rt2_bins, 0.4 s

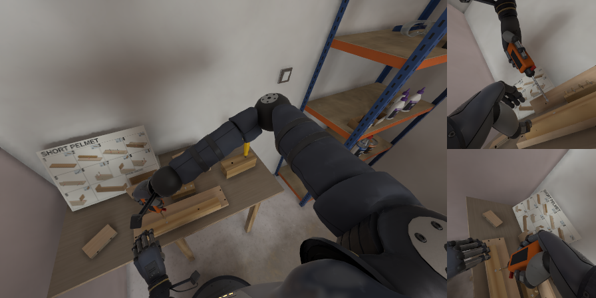R 445 88 1072, 2 1 -100, 71 70 2, 36, tips 8 22 123, 22 71 125, 4 74 125, -13 75 121, -27 69 109. L 389 130 944, 84 7 -54, -53 -13 -84, 40, tips 15 -19 124, 21 -74 125, 4 -75 125, -12 -75 122, -28 -77 109. Base. Camera 124 -33 1602, 63 -28 -72, -41 -91 0

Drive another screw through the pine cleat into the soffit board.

0 156 110 130 128 128 128 201 127 128 129 127 128 129 128 128 128 128 128 128 128 128 128 128 128 128 128 128 128 148 128 128 128 128 128 128 128 128 128 128 128 128 128 128 128 128 128 128
